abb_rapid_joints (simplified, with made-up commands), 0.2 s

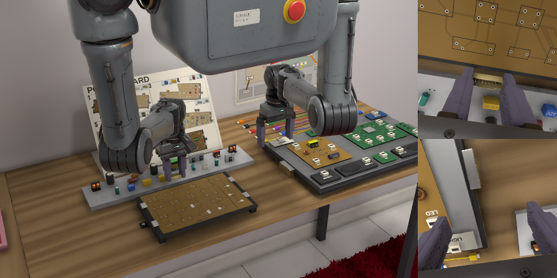R joints -15 -4 16 103 -9 -87 -7, 329 -320 92, 0 0 -100, 0 100 0, 94. L joints -1 0 -38 83 3 -82 35, 344 19 53, 1 0 -100, 0 100 0, 35. Torso joints 656. Base. Camera -787 451 840, 79 -38 -49, -45 -89 -2
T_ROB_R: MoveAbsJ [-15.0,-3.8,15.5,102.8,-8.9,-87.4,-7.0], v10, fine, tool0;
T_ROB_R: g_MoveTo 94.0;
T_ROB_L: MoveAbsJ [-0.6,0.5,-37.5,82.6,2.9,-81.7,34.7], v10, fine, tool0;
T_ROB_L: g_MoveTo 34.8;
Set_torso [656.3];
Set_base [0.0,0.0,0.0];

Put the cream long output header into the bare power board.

T_ROB_R: MoveAbsJ [-15.0,-3.8,15.6,102.8,-8.9,-87.4,-7.1], v10, fine, tool0;
T_ROB_L: MoveAbsJ [1.7,-2.3,-43.6,78.6,4.3,-81.2,39.4], v300, fine, tool0;
T_ROB_L: g_MoveTo 0.0;
Set_base [-0.2,0.0,0.0];
